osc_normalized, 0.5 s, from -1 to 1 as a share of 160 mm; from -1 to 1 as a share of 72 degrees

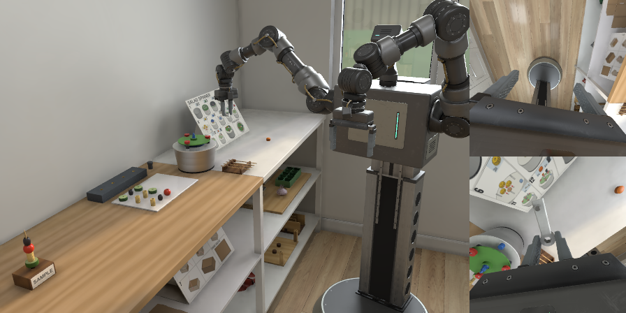R 47 -806 208, 0 0 -100, -94 33 0, 28. L 451 56 300, 0 0 -100, 0 -100 0, 110. Base. Camera 1609 595 743, -71 -62 -34, -64 76 -4

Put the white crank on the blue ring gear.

[0.000, 0.000, 0.000, 0.000, 0.000, 0.000, 0.99, 0.000, 0.000, 0.000, 0.000, 0.000, 0.000, -1.00, 0.479, -0.012, -0.041]
